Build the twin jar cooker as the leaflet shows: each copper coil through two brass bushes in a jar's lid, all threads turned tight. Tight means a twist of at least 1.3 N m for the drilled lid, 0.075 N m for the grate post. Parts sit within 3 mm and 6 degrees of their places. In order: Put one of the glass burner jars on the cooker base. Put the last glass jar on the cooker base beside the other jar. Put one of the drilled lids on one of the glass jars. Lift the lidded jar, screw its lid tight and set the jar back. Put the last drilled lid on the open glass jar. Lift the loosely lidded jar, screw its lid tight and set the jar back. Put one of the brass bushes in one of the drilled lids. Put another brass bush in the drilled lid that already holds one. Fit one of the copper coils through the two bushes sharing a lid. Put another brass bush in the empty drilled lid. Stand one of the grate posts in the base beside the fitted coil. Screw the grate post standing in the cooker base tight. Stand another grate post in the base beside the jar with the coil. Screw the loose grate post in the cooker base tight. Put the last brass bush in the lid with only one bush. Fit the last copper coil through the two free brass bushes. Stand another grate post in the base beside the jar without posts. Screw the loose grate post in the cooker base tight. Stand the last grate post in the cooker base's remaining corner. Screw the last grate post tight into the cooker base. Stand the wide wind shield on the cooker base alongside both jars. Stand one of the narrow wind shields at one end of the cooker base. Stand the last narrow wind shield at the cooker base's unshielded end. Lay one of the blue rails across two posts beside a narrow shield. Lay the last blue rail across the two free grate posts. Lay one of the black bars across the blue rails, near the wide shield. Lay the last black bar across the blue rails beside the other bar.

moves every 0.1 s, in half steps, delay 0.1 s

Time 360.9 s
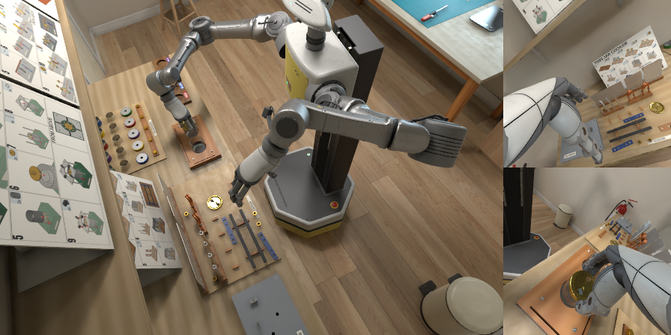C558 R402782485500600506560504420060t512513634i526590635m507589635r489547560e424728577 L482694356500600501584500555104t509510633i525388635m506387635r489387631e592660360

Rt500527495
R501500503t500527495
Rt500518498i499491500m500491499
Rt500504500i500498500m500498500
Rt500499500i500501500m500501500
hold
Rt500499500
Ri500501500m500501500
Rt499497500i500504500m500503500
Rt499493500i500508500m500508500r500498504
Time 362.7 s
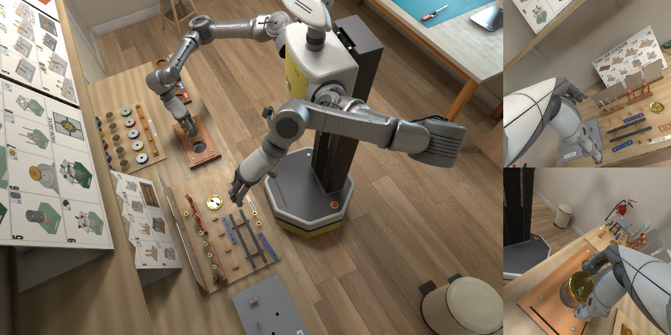C558 R401780485500600506560504420076t511505634i526597636m507597635r489543571e424728577 L482694356500600501584499555104t509510633i525388635m506387635r489387631e592660360

R503464502
R502478501
R502490501
hold
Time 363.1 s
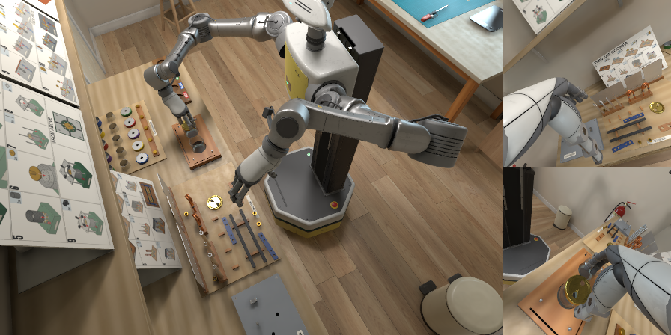C558 R402774485500600506560504420076t511505634i526597636m507597635r489543571e424725577 L482694356500600501584500555104t509510633i525388635m506387635r489387631e592660360

hold
R502478501t500501500i500499500m500499500
R502456501t500504500m500498500
R502448501t500501500m500499500
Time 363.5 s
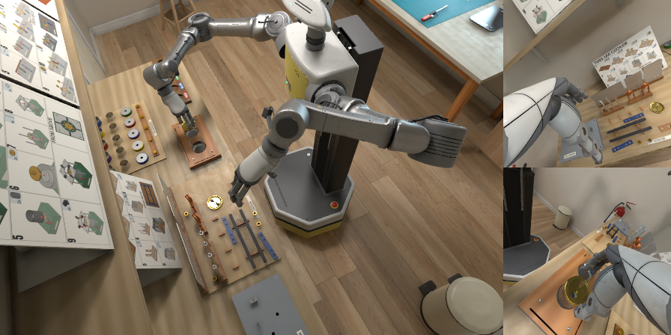C558 R401772485500600506560504420075t511506634i526596636m507597635r489543571e424724577 L482694356500600501584499555104t509510633i525388635m506387635r489387631e592661360

R501456503t500503500i500498500m500498500
R501472503t500499500i500499500m501500500
hold
Ri500501500m500501500
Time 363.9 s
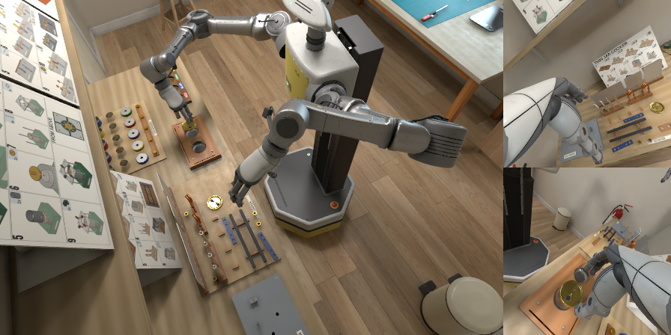C558 R401764485500600506560504420072t511507634i525595636m507596635r489543571e423720577 L482694356500600501584499555104t509510633i525388635m506387635r489387631e592661360

hold
B499501500
B495507504
B487519511
B478532518
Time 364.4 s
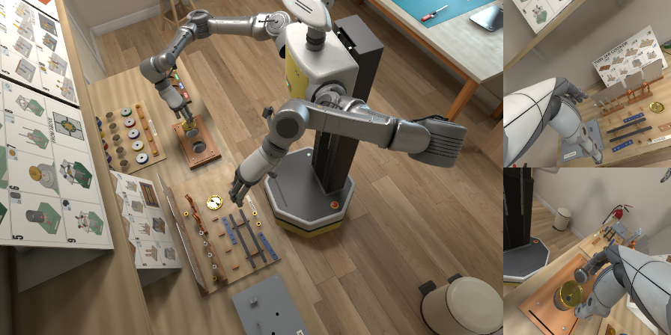C558 R402765483500600505561504421073t511507634i526596636m507596635r489543571e425720573 L484694355501600500583499556104t509510633i525388635m506387635r489387631e597660358

B471542523
B468546526
B469544525
B474537521
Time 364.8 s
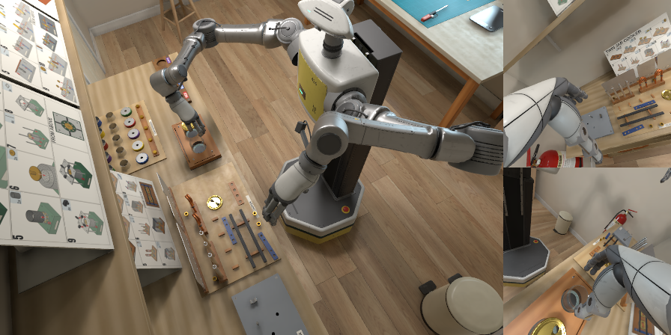C558 R421764460499600506566505425073t511507634i526596636m507596635r489543571e437720551 L512694337500600501579500561104t509510633i525388635m506387635r489387631e623660349

B482525514
B492512507
hold
hold
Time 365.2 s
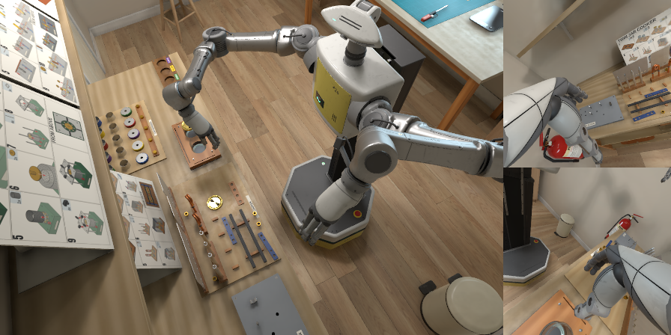C558 R431764449499600506568505427073t511507634i526596636m507596635r489543571e442720543 L526694329500600501577500563104t509510633i525388635m506387635r489387631e632661345

hold
hold
hold
hold
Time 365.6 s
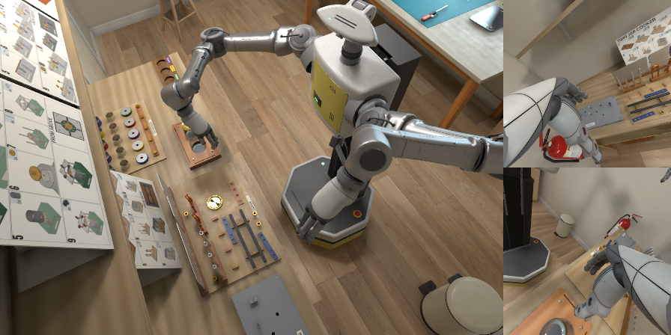C558 R430765449500600505568504427073t511507634i526596636m507596635r489543571e442720543 L524694330500600501577499564104t509510633i525388635m506387635r489387631e633660346

hold
hold
R503508481500510500500
R505516457499520502500
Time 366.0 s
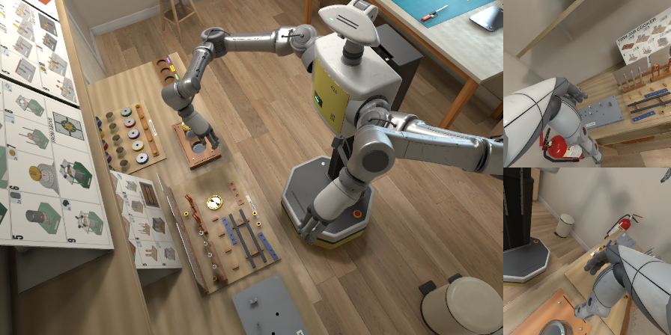C558 R430765449500600506568504427073t511507634i526596636m507596635r489543571e441721542 L524694330500600501577499564104t509510633i525388635m506387635r489387631e633661346

R508528433497528500500
R508534420497536500500
R507540411496540502500
R506540410496540502500
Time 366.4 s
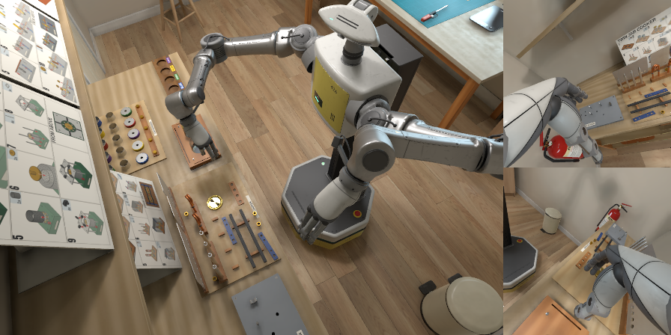C558 R431771435501600505550504414073t511507634i525596636m507596635r489543571e440726534 L524694330500600501577500564104t509510633i525388635m506387635r489387631e633660346

R507538411496540502500
R509538410495540503500
R509538410495540503500
R509540410495540503500
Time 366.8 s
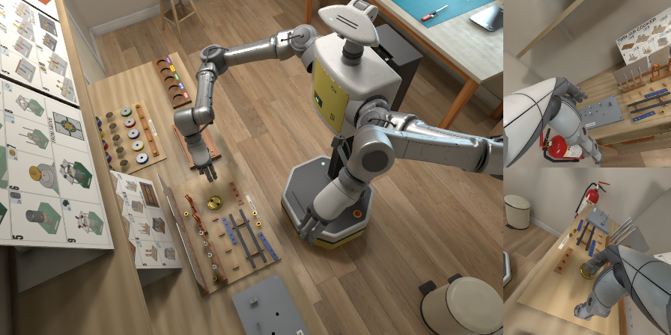C558 R432778418502600504528503404073t511507634i525596636m507596635r489543571e440730525 L524694330500600501577499564104t509510633i525388635m506387635r489387631e633660346

R509540413495540503500
R509538416496538505500
R506528434496532505500
R506520453497522503500e512520458
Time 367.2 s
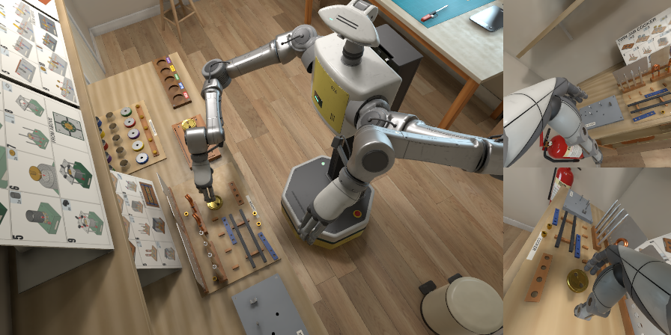C558 R433786400501600502501502400073t511507634i525596636m507596635r489543571e442738511 L524694330500600501577500564104t509510633i525388635m506387635r489387631e633660346

R504510477496512502500
hold
R500500503499502502500
hold
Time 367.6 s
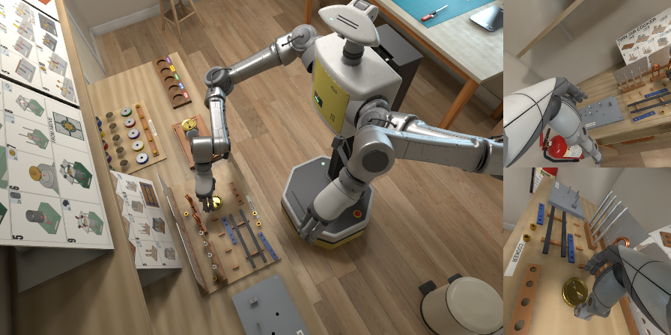C558 R434789393501600500490500400073t511507634i525596636m507596635r489543571e444741506 L524694330500600501577499564104t509510633i525388635m506387635r489387631e633660346

R502498501
hold
hold
R505508504
